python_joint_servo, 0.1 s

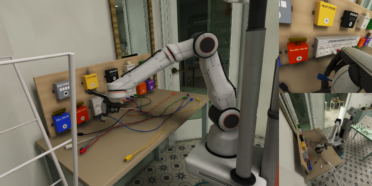R joints -43 11 106 -77 66 114, 619 297 75, 40 17 -90, 65 -75 14, 1, tips 24 50 154, 26 82 156, 9 64 88, -14 61 79, -31 60 72. Torso joints 326. Base. Camera -161 821 485, 65 -70 -30, -75 -65 -10
arm.servo_j([-0.758, 0.196, 1.852, -1.350, 1.147, 1.986])
arm.gripper.move(0.001)
arm.move_thumb(0.024, 0.050, 0.154)
arm.move_index(0.026, 0.082, 0.156)
arm.move_middle(0.009, 0.064, 0.088)
arm.move_ring(-0.014, 0.061, 0.079)
arm.move_little(-0.031, 0.060, 0.072)
torso.move(0.326)
base.move(0.000, 0.000, 0.000)

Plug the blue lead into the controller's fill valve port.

arm.servo_j([-0.732, 0.264, 1.783, -1.409, 1.295, 2.019])
arm.gripper.move(0.000)
arm.move_thumb(0.026, 0.062, 0.149)
arm.move_index(0.028, 0.070, 0.150)
arm.move_ring(-0.015, 0.061, 0.078)
arm.move_little(-0.031, 0.059, 0.072)
